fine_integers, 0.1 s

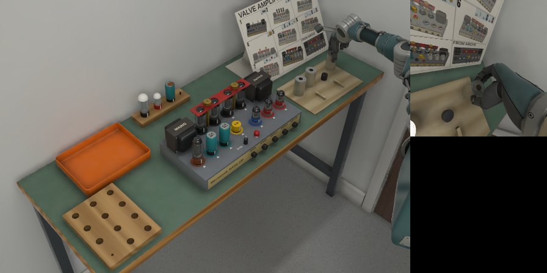R 369 -838 69, 0 0 -100, 24 -97 0, 33, tips 15 21 124, 24 71 125, 6 69 125, -9 40 60, -21 39 55. Base. Camera 267 808 1175, 26 -66 -70, -93 -36 0
36934,-83797,6885,-31173,-3729,18,3341,1479,2141,12401,2416,7051,12528,603,6912,12502,-941,3995,6026,-2085,3940,5456,0,0,0

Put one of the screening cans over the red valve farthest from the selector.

36900,-83793,6865,-31172,-3730,22,1881,1700,4032,11931,2260,5884,12239,543,5980,12212,-941,4095,5726,-2068,3987,5322,5,1,-2
